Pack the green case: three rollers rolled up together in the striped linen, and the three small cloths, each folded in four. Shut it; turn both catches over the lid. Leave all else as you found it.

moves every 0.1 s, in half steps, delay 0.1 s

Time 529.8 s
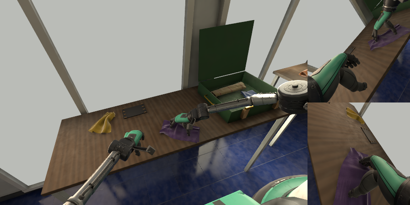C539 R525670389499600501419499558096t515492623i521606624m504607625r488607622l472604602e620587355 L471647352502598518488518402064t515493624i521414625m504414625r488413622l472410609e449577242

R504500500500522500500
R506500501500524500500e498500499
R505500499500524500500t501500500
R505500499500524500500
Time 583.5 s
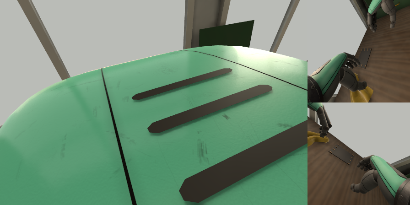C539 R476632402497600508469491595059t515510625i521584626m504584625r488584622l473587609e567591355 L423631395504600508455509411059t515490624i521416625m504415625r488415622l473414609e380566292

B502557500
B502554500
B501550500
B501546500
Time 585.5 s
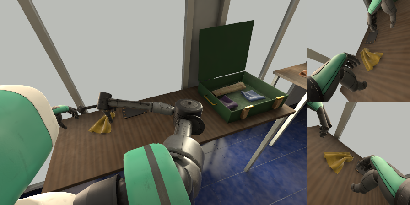C539 R429633388497600508468492594059t515510625i521584626m504584625r488584622l473587609e522591342 L377632381504600508455509411059t515490624i521416625m504415625r488415622l473414609e337566280

R486532508497494494500 L504532525496504507500
R484536512495492493500 L503536527497504505500
R482536511496492495500 L502536529499504506500
R482536511496492495500 L503536527499504506500
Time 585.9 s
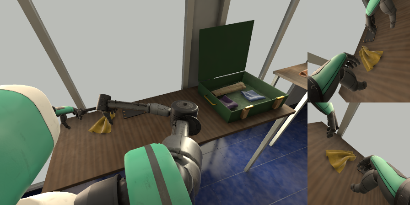C539 R427639390501600505464496593059t515510625i521584626m504584625r488584622l473587609e519592343 L377638386500600505452505412059t515490624i521416625m504415625r488415622l473414609e341569285

R483536509496492495500 L503536527498504508500
R485536510494494494500 L503536527498504508500
R483536509494494494500 L505536528499506506500
R483536509494494494500 L503536527497504505500
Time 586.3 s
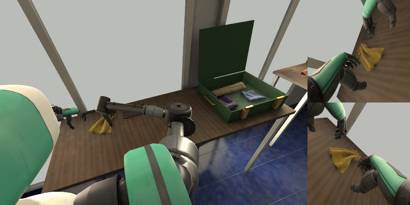C539 R424646391504600501460501591059t515510625i521584626m504584625r488584622l473587609e514595343 L377645391496600503450501414059t515490624i521416625m504415625r488415622l473414609e346574292

R483534509497492494500 L503536527497504505500
R483534509497492494500 L503534527498504508500
R483534509496492495500e468502503 L503536527498504508500
R486534508496494495500 L502532524499504506500
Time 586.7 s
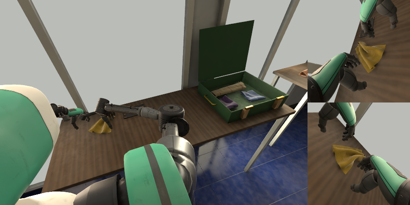C539 R420655393510600498454506589059t515510625i521584626m504584625r488584622l473587609e506597343 L378653397491600501447496416059t515490624i521416625m504415625r488415622l473414609e356582299

R486528508498496496500 L503528523500504504500
R490520506498496496500 L502522517500504504500
R494514503 L503514511
R497508501 L501508505
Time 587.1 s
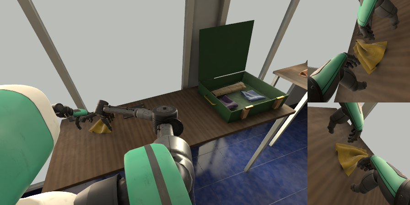C539 R418660395512599496452510587059t515510625i521584626m504584625r488584622l473587609e503597343 L378658401489599500445494417059t515490624i521416625m504415625r488415622l473414609e363586302

R498502499 L499502502499500502500
R500498500500500500500
hold
L500498500
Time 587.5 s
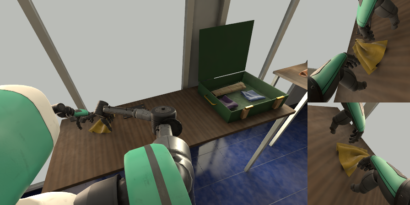C539 R417661395513599495451510587059t515510625i521584626m504584625r488584622l473587609e502598343 L378660402488599500444493417059t515490624i521416625m504415625r488415622l473414609e365587303

R500502500 L500500500
R500506500 L500504500
R500510500 L500510500
R501514498 L501514498
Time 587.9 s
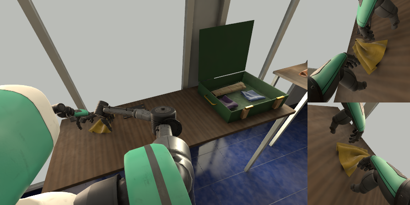C539 R417662395513599495452510587059t515510625i521584626m504584625r488584622l473587609e501598343 L378660402487599500444493417059t515490624i521416625m504415625r488415622l473414609e365588304

R501518498 L501518498
R500518500 L501518498
R500518500 L500518500
R500518500 L500518500
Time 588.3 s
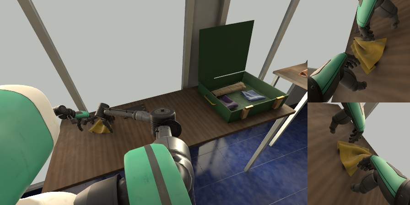C539 R417665395513599495451510587059t515510625i521584626m504584625r488584622l473587609e501600342 L378664402488599500444493417059t515490624i521416625m504415625r488415622l473414609e367590304

R500518500 L500518500
R498514499 L500516500
R498512499 L500510500
R500508500 L501508498
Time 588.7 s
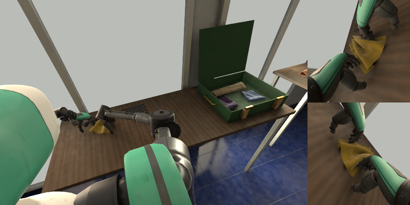C539 R417668395513599495451510587059t515510625i521584626m504584625r488584622l473587609e500601342 L378667402488599500444493417059t515490624i521416625m504415625r488415622l473414609e369592304

R502504501 L501506498
hold
R500502500 L500506500i501499500
hold
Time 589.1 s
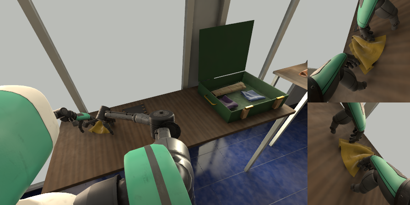C539 R417669395512599496451510587059t515510625i521584626m504584625r488584622l473587609e500602342 L378667402488599500445493417059t515490624i521417625m504415625r488415622l473414609e369593304

R500502500i500500499
L499506497
R502502501 L499506495499498502500i501498501
L495504493499496502500
R503500499 L494504490499494502500i501498500e481488496
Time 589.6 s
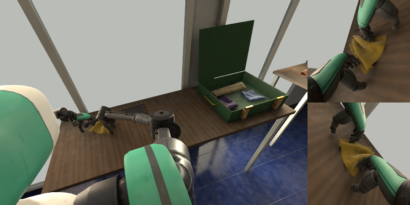C539 R417669395513599496451510587060t515510625i521584625m504584625r488584622l473587609e500602342 L378667402488599501445494417060t515490624i521416626m504415625r488415622l473414609e367592303

L494506490497494501500i500499500e484486496
R503502499i499500501 L493506489497494501500
R501502498 L491506488497494501500i500502500
R504500498 L489504487497492501500
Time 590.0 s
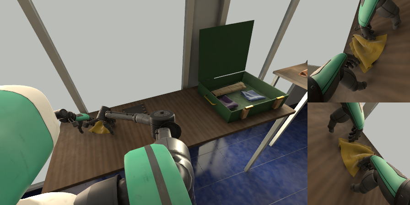C539 R418669395512599496451510587060t515510625i521584625m504584625r488584622l473587609e501602342 L378667401488599500448494415061t515490624i521412625m504415625r488415622l473414609e365590303

L489504487497492501500i500504500
R503502499i500499500 L489504487497492501500i500504500
R503502499 L489504487497492501500
R504502498i501499500 L488502484498490503500i499504500
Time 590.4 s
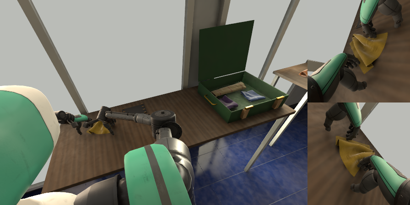C539 R418669394512599496451510587060t515510625i520585626m504584625r488584622l473587609e501602342 L376667398488599499453494412061t515490624i521414625m504415625r488415622l473414609e361588301

R505502496 L489502480499488502500
R506502494 L489502475499486502500
R507502492 L488504472497486501500i500502500
R508502491 L487504470497484501500
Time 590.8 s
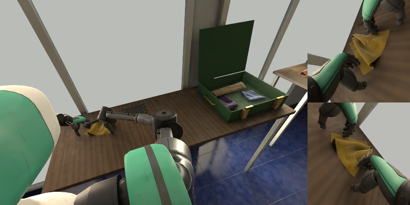C539 R419669394512599496451510587060t515510625i521585625m504584625r488584622l473587609e503602342 L373667394487599498461493408059t515490624i520417625m504415625r488415622l473414609e355583298

R507502492 L487504470498484499500
R507502492i500498500 L486504469498484499500
R507502492 L488504468497484501500i501501501e479480484
R509502489 L489502466497482501500e477486480
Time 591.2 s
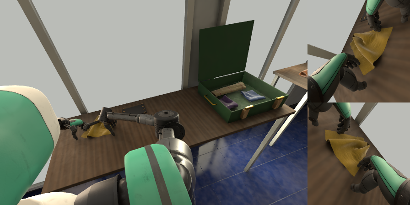C539 R420669392512599496451510587060t515510625i521585625m504584625r488584622l473587609e505602342 L371667389488599497470493405059t515490624i520417625m504415625r488415622l473414609e352578296

R508502486 L492504466497480501500e477494480
R508502486 L495504465497480501500e474500473
R508502486 L498504464499480502500e474504476
R511502485 L499504462499480502500
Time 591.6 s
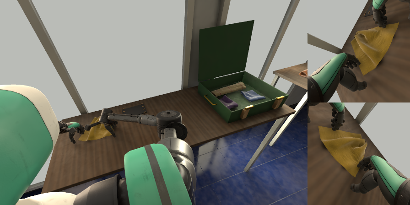C539 R422669390512599496451510587059t515510625i521584625m504584625r488584622l473587609e508602341 L370667382489599495484493402060t515490624i521416626m504415625r488415622l473414609e345577290

R509502484 L498504464497480501500i500501499
R509502484 L498504464497480501500
R509502484e512494500 L499504465497482501500
R508502482i500499500 L504502465497486501500
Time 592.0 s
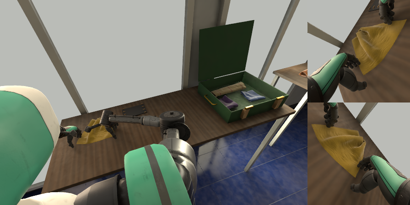C539 R424669387512599496452510587059t515510625i521584625m504584625r488584622l473587609e511602341 L370667375489599494498493400060t515490624i521416625m504415625r488415622l473414609e342576287

R509502480 L505502466497488501500
R510502478 L507502467498490499500
R510502478 L507502467498492499500
R509502480 L507502467497492501500
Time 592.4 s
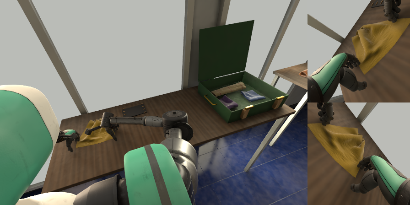C539 R426669383512599496452510587059t515510625i521584625m504584625r488584622l473587609e513602341 L371667369490599493505493400060t515490624i521416625m504415625r488415622l473414609e340575284

R509502480 L506502469497492501500
R509502480 L507502472i500501501
R506502481 L507502476500496500500
R506502481 L506502478
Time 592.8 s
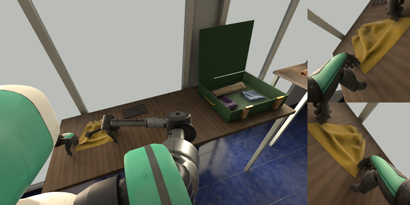C539 R428669379512599496451510587059t515510625i521584625m504584625r488584622l473587609e516603340 L372667363490599492510493401060t515490624i521415625m504415625r488415622l473414609e337576281

R505502482 L507504479
R505502482 L506504481i500502500
R505502482 L506502481e498494496
R504502484 L505502482
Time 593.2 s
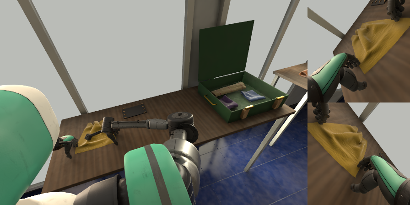C539 R429669375512599496451510587059t515510625i521584625m504584625r488584622l473587609e518603339 L373667359490599492511493401060t515490624i521415626m504415625r488415622l473414609e336576279

R506502485 L504502484
R505502487 L503502486
R503502486 L503502486
R502502488 L503502486
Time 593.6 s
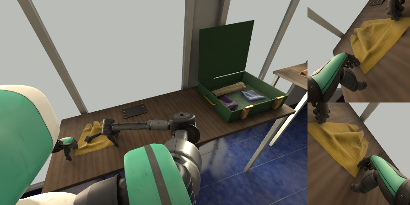C539 R430669373512599496451510587059t515510625i521584625m504584625r488584622l473587609e519603339 L374667356490599492511493401060t515490624i521416626m504415625r488415622l473414609e335575278

R504502489 L503502490i500501499
L501502494
L502502497
R500502500
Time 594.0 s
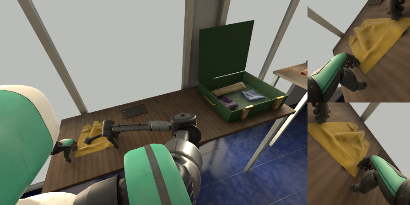C539 R430669371512599496451510587059t515510625i521584625m504584625r488584622l473587609e520603338 L375667354490599492511493401059t515490624i521417625m504415625r488415622l473414609e334575277

hold
Li500500501
hold
Ri500499500 B496501500
Ri500499500 B484503500
Ri500499500 B468505499
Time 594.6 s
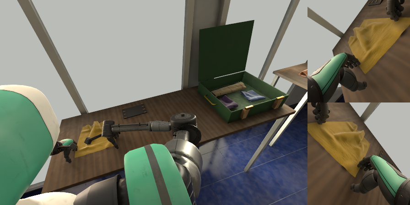C539 R430669370512599496452510587060t515510625i520585625m504584625r488584622l473587609e521603336 L375667353490599492511493401060t515490624i520414625m504415625r488415622l473414609e335575274

Ri501499500 B454508499
Li501504500 B447509499
Ri501497501 Li501504500 B446510500
Li501503500 B454508500
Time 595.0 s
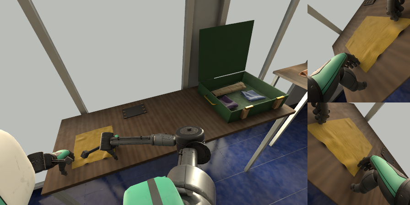C539 R434669351512599496452510587060t515510625i521585625m504584625r488584622l473587609e523603322 L378667335490599492511493401060t515490624i521416625m504415625r488415622l473414609e337575260

Ri500499500 Li500501500 B467506500
Li500499500
Ri500501500
hold
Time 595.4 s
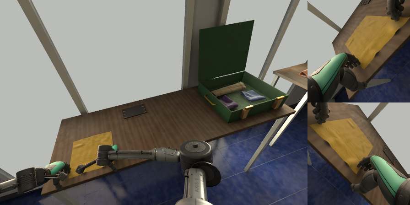C539 R435669340512599496452510587059t515509625i521583626m504584625r488584622l473587609e525603308 L380667323490599492511493401059t515490624i521416625m504415625r488415622l473414609e339575247

hold
Ri500503500
Li500497500
Ri500502500
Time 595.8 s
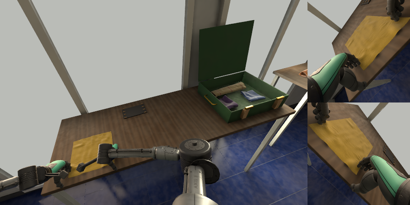C539 R435669340512599496452510587060t515509625i521584626m504584625r488584622l473587609e525603308 L380667324490599492511493401060t515490624i521416625m504415625r488415622l473414609e339575247

Li499499500
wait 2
Ri500502499
R500496500500500500500 L500498500
R499492502 L499492502i501499500
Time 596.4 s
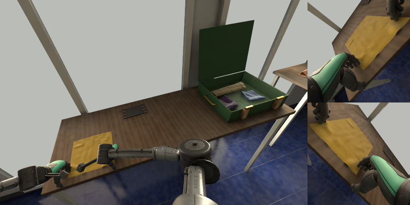C539 R435669340512599496452510587060t515509625i521584625m504584625r488584622l473587609e525603308 L380667324490599492510493401060t515490624i520416625m504415625r488415622l473414609e339575247

R497486505 L500486504
R494482506i500499501 L499480509501500498500
R492480507501502503500 L504480514502498497500i500501500
R487486511500504504500 L505486519503496495500
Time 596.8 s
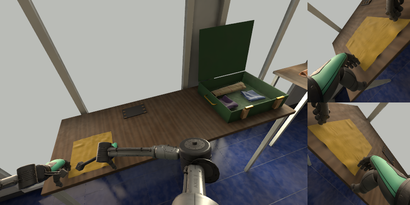C539 R434667341512599496452510587060t515509625i521586625m504584625r488584622l473587609e525603308 L380665325491599492510493401060t515490624i521415625m504415625r488415622l473414609e339574246

R483492513500504507500 L509494521501494494500
R482496515500504507500 L509500524501494494500
R480498514500504507500 L509500524502494492500
R482500515500504507500 L510500522504494493500
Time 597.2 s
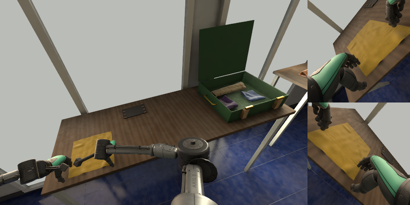C539 R431665344508600495454508588060t515509625i521585626m504584625r488584622l473587609e522603309 L382664330496600493514494401060t515490624i521415625m504415625r488415622l473414609e340575249

R483504513500504507500 L509504521503494495500
R485510510500502507500 L510510519503496495500
R490516506500502504500 L505514515
R495518504 L503518506501498498500
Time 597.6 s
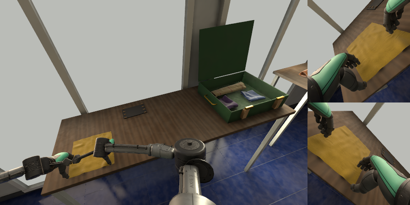C539 R427666346503600495455506589060t515509625i521585626m504584625r488584622l473587609e521604309 L383664334500600494517495402060t515490624i521415625m504415625r488415622l473414609e342576251

R499516502 L500516500
R500512500 L500512500
R500508500 L500508500
hold
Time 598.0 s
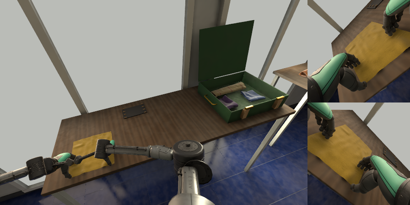C539 R427669347503600495456505590060t515509625i521585626m504584625r488584622l473587609e520605308 L384668334500600495518495402060t515490624i521415625m504416625r488415622l473414609e343578252

hold
hold
R503500495 L501504494
R506500490 L506504490e500494500
R509500484 L510502483498500499500
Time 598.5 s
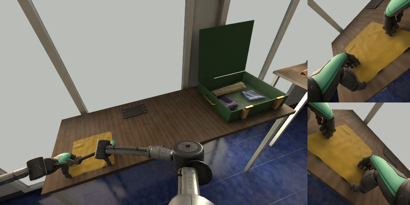C539 R427669347503600495456505590060t515509625i521585626m504584625r488584622l473587609e520606308 L384668334500600495518495402060t515490624i521416625m504416625r488415622l473414609e343579252

R513500482 L515502478
R514500480 L513502477
R514500480 L514504476
R514500480 L515504478
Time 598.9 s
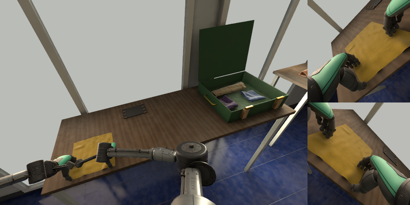C539 R429669343502600495456505590060t515509625i521585626m504584625r488584622l473587609e523606307 L386668331501600495518495402060t515490624i521416625m504415625r488415622l473414609e342578251

R515500478 L516502477
R515500478e517494498 L514502476m500501500
R514500480 L514502476
R514500480 L513502477
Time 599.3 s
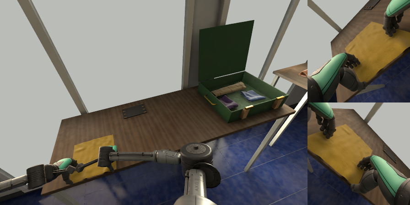C539 R432669338502600496456505590060t515509625i521585626m504584625r488584622l473587609e527605306 L389668326501600495518495402060t515490624i521416625m504415625r488415622l473414609e341579249

R514500480 L515502478
R515500478 L516502477
R515500478 L515502478m500501501
R511500481 L514502480
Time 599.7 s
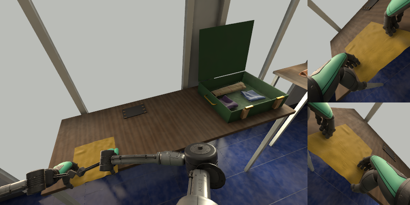C539 R435669334502600495456505590060t515509625i521585626m504584625r488584622l473587609e530606305 L392668322501600495518495402060t515490624i521416625m504415625r488415622l473414609e340579248

R511500485 L513502482e498496499
R509500489 L509504484
R505500491 L506504490m501501500
R503500495
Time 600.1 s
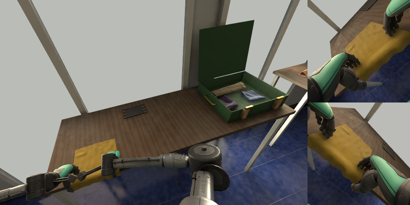C539 R437669332502600495456505590060t515509625i521585626m504584625r488584622l473587609e532606304 L394668319501600496518496402060t515490624i521416625m504415626r488415622l473414609e340579248

hold
hold
hold
hold
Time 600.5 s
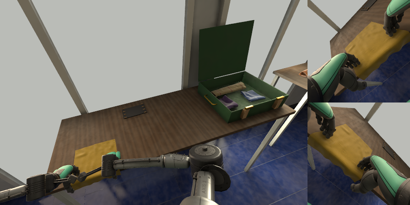C539 R437669331502600495456505590060t515509625i521585626m504584625r488584622l473587609e532606304 L394668319500600495518495402060t515490624i521416625m505416625r488415622l473414609e340579248

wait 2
Lm499500500
hold
Ri500499499
Lm500500501
hold
Ri500501500
R498498499t500496500i500504501m500503501r500504500l500503500 L500502496500500500500t500503500i500497500m500496500r500497500l500496500
R497494498505500503500t500491500i500510501m501510500r500509500l500505499 L502498497504500500500t500509500i500491500m500490500r500491500l500495499
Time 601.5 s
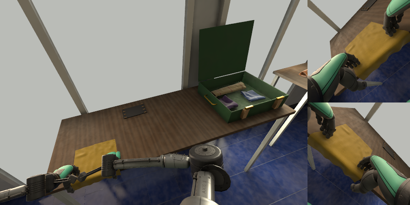C539 R437669331502600495456505590061t515509625i521585625m504585625r488585622l472588609e532606304 L394668319500600496518496402061t515491624i521415625m504415625r488414622l472412609e340579248

R494490494510500506500t500491500m501513500r500509500l500506498 L505492496509500501500t500510500i500491500m500487500r500491500l500495499
R496490491518500508500m500508500l500505498 L506488494519500504500m500488500l500495498
R495492488524500511500m499501500 L508490491527500506500m500497500
R498498487527500513500 L506498490529500505500m500502500l500498499
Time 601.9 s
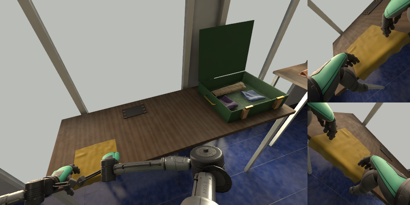C539 R436668330498600504456496590080t515500625i521593626m504596626r488594622l473593608e533606303 L395666318499600505518505402081t515500624i521406625m504402625r488406622l473407608e339580246

R500504488527500513500i500501500e512514486 L505504491529500505500m500504500
R501508491527500513500 L505510491531500506500
R502512492529500514500 L505512491532500505500e502534489
R502512492529500514500 L502514492532500505500e502530492
